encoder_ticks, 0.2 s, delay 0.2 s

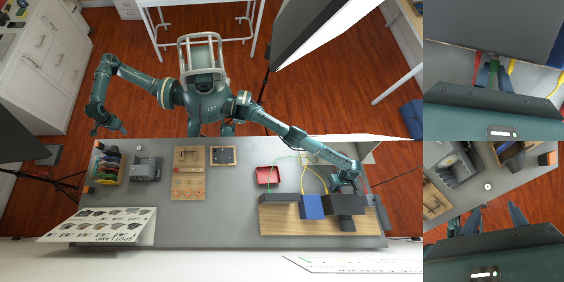R joints 4 123 13 106 127 -96 21, 340 -396 237, 0 0 -100, 0 -100 0, 60. L joints 123 49 117 44 -128 -68 -71, 336 779 57, 28 8 -96, 25 -97 -1, 20. Torso joints 253. Base. Camera 641 228 1143, -36 -13 -92, -24 97 -4
2096,3451,2200,3253,3491,955,2284,60,3443,2611,3384,2548,592,1280,1244,20,253,0,0,2048

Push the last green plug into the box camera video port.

2095,3451,2200,3253,3491,955,2284,60,3429,2617,3390,2522,594,1270,1259,0,253,0,0,2048
